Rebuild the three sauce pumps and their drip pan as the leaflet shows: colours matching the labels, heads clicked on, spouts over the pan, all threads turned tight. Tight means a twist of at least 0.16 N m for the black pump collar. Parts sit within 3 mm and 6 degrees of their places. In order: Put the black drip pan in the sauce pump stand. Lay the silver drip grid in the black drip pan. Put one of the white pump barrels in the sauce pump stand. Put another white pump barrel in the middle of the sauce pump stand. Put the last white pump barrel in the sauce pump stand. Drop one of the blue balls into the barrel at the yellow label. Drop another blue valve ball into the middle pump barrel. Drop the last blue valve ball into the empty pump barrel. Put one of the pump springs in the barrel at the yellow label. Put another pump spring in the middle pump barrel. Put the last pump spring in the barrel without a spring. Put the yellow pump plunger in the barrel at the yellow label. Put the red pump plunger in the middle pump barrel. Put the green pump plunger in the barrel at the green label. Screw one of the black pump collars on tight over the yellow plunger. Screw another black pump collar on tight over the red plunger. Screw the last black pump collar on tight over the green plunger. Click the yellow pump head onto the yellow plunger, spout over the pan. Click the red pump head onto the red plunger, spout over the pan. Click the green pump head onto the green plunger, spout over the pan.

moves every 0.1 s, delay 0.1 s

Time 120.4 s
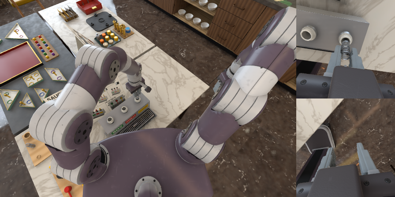C562 R601663348500600500599500515048e575550312 L485680352500600500575500566022e471570310

hold
hold
L500505500
L500511500
L499517499
L499520499
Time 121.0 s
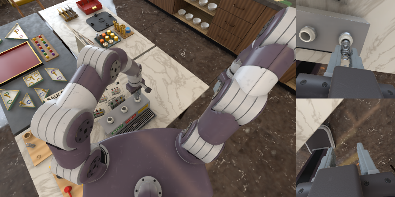C562 R601663348500600500599500515048e575550313 L485683352500600500575500566022e471572311

L499520499
L499516498
L500510498
L500504498
L499501499
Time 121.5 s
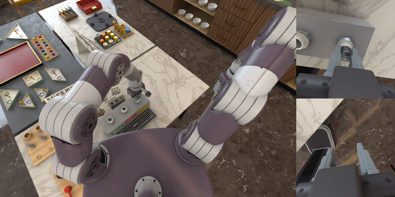C562 R601663348500600500599500515048e575550312 L486692352500600500575500566022e473578314

hold
L499499499
hold
L499499499500500500518
hold
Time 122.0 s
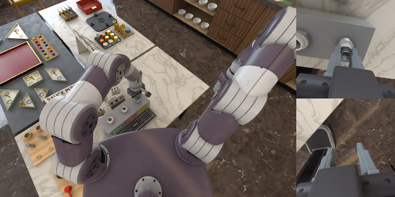C562 R601663348500600500599500515048e575550312 L485693352500600500575500566029e473579315

hold
hold
L499498499
L499492499
L497486498
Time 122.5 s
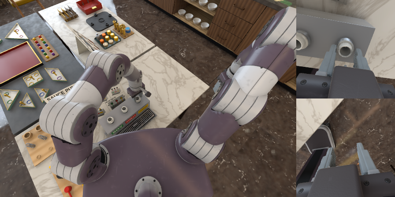C562 R601663348500600500599500515048e575550312 L485691352500600500575500566040e472578314

L489485494
L478486491
L463489486
L450493481
L442494478
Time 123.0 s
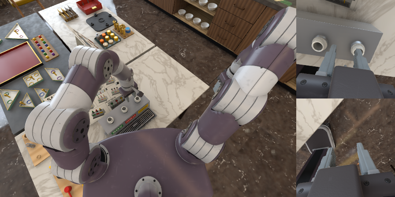C562 R601663348500600500599500515048e575550312 L473685348500600500575500566040e466571311

L439494476
L438494476e465489485
L438494476e465491485
L438494476e465492485
L438493477e466493485
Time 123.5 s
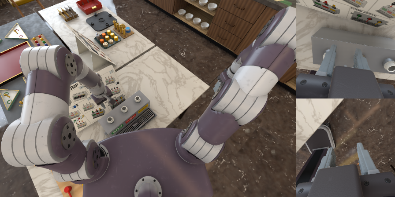C562 R602662348500600500599500515048e576550312 L440682335501600501575499566040e447564304

L438494476499500501500e466496485
L438494476e466497484
L437494477e467500485
L437494476e468500484
L438495476e469503485
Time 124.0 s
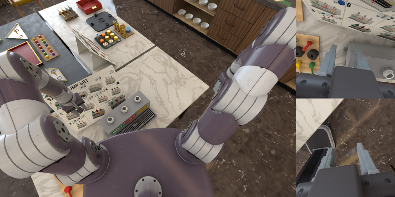C562 R602663348500600500599500515048e576550313 L402679321501600501575499566040e424562293

L438495477e470504486
L439496477e469507487
L441498478e469510488
L447504480e471514491
Re501500500 L453511482e473520493
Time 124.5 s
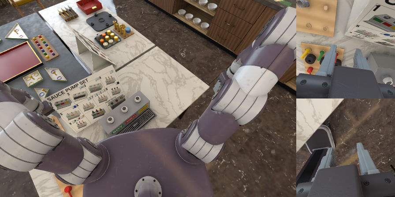C562 R602662348500600500599500515048e576550313 L373677311501600501575499566040e410565287

L455524483
L455537483500500501500
L455545483
L457546484
L461543485
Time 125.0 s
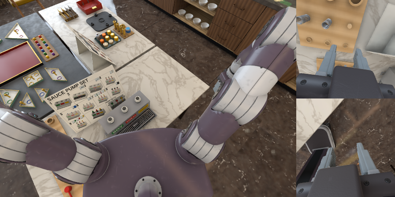C562 R602662348500600500599500515048e576550313 L346698300501600500576499565040e389589283

L467537486
L476526490
L486516494
L494507497
L498501499
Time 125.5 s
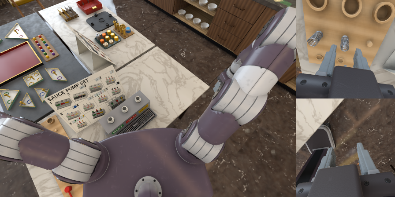C562 R602662348500600500599500515048e576550313 L335711296501600500576499565040e383605281

hold
hold
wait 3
L501499500
hold
L501499499
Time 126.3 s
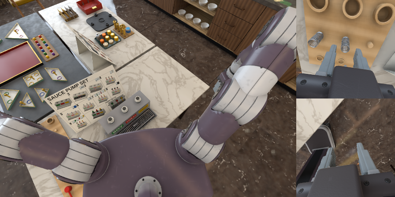C562 R602662348500600500599500515048e576550313 L335711296500600500576500565040e383605281

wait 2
L501506499
L501513498
L500515498
L500514499
L501508500
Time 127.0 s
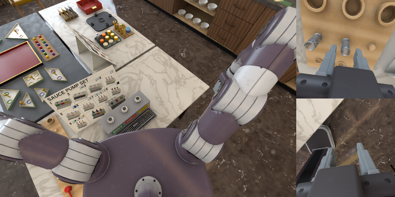C562 R602662348500600500599500515048e576550313 L335716296500600500576500566040e382611281

L501502499
hold
hold
L501498500500500500478
hold
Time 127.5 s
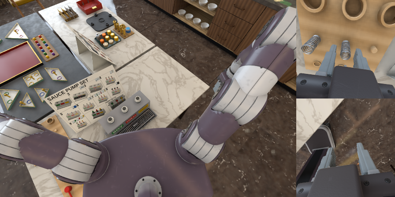C562 R602662348500600500599500515048e576550313 L335718296500600500576500566040e382612281

L500499499
hold
L500498499
L501491499
L503483500
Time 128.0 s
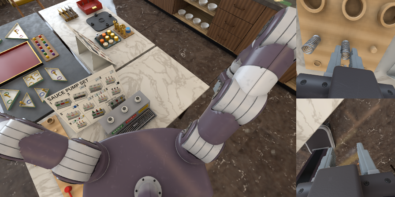C562 R602662348500600500599500515048e576550313 L335716296500600500576500566022e382610281

L512476502
L523471505
L537467510
L549464514
L555462515
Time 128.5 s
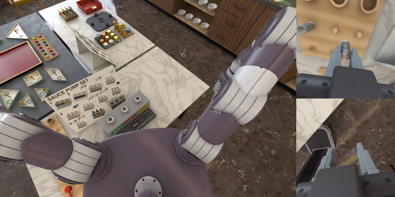C562 R602662348500600500599500515048e576550313 L350701301498600500575501566022e391589284

L558463515
L560467515
L561472516
L564481517
L566488518
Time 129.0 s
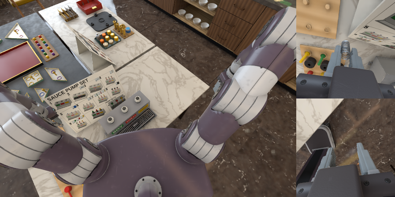C562 R602662348500600500599500515048e576550313 L383685310498600500575501566022e412568289

L566492518
L566495517
L566496517
L566495518
L566496518
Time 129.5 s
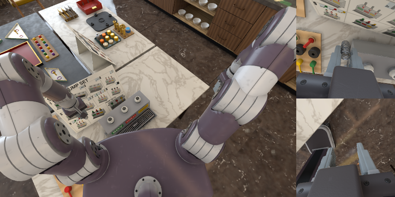C562 R602663348500600500599500515048e576550313 L415682320498600499575502566022e429562294

L566496518e540498507
L566497518501500499500e539501506
L566497517e537501508
Re501498501 L561498516500500498500e534503508
L554499515
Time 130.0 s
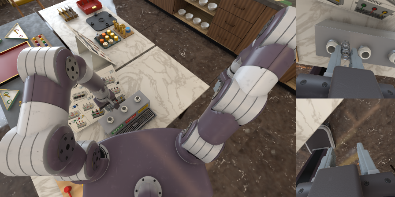C562 R602662348500600500599500515048e575550313 L454680331498600500575502566022e454561300

L539500511
L523500506
L510499502
L503499500
hold
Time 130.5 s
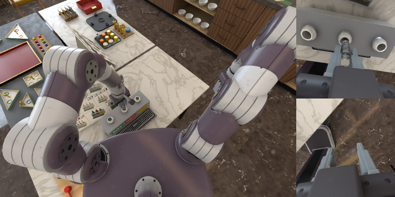C562 R602662348500600500599500515048e575550312 L467680335500600500575501566022e460562301

hold
hold
hold
L498500498
hold
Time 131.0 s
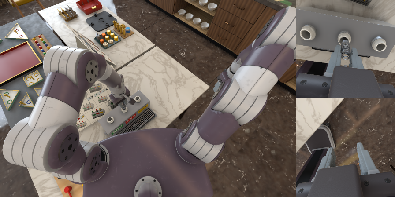C562 R602662348500600500599500515048e575550312 L466680335500600500575501566022e460562301

hold
L499499499
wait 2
L498504498
L497510498
L498517499
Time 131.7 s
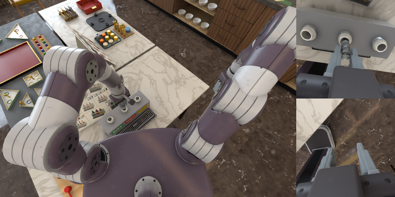C562 R602662348500600500599500515048e575550313 L466682335500600499575501566022e460564303

L499521499
L499520499
L499516498
L499510498
L499505498
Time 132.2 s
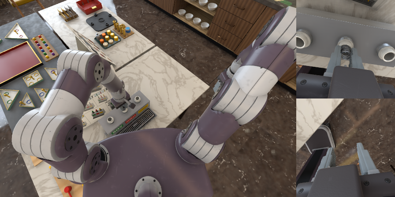C562 R602662348500600500599500515048e575550312 L466692335499600499575501566022e461571307

hold
hold
L500500499500500500518
hold
hold
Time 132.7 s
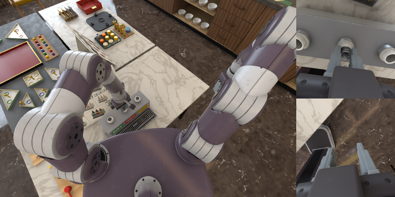C562 R602662348500600500599500515048e576550313 L466693335500600500575500566038e461572308

hold
L499498499
L498492499
L497486498
L490486495
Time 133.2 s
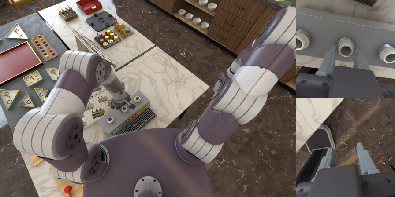C562 R602662348500600500599500515048e575550312 L466692335500600500575500566040e461571307

L479490492
L462496487
L448501482
L440504478
L437504477500500500500
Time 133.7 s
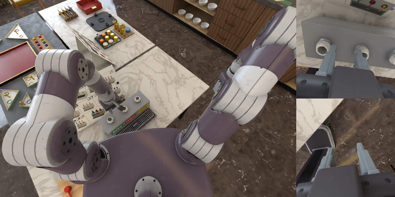C562 R601662348500600500599500515048e575550312 L447688328500600500575500566040e446566303

L436504477
L436504476
Re500499500 L435504476e460507484
L434504477e460509483
L435505476e461510484
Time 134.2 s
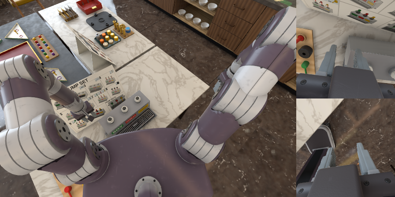C562 R602662348500600500599500515048e576550313 L412691316501600501576498566040e422569295

Re499500499 L435505477e463511483
Re500499500 L435505477e465513482
L435506476
L435509476
L435513477
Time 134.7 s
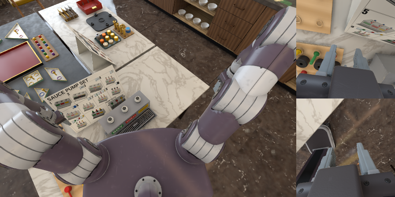C562 R602662348500600500599500515048e576550313 L376694303501600501576499566040e402577285

L436516477
L437519477
L438520478
L439520478
L442519479
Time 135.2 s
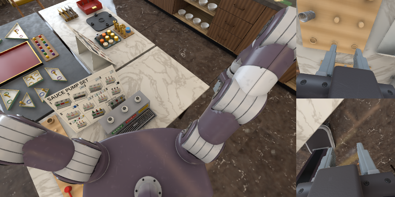C562 R602662348500600500599500515048e576550313 L342703291501600500576499565040e384597277

L449517481
L463513486
L477508491
L489503496
hold
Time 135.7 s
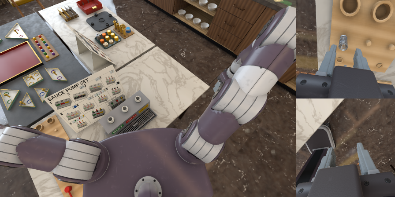C562 R602662348500600500599500515048e577550313 L321710284501600500576499565040e378615273

hold
hold
hold
hold
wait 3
L501506500
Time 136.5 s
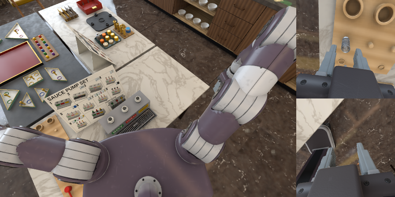C562 R602662348500600500599500515048e576550313 L321711284500600500576500565040e377615273

Re500500500 L501513500e497510502
L501515500
L501514499
L501508499
hold
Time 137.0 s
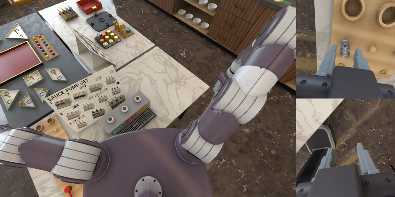C562 R602662348500600500599500515048e576550313 L321718284500600500576500565040e377621273

hold
hold
hold
L500499499500499500478
hold
hold
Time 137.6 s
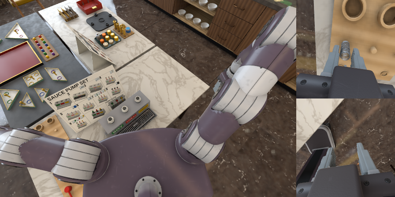C562 R602662348500600500599500515048e576550313 L321718284500600500575500566021e377621273

hold
L501495500
L501488500
L505482500
L514480502
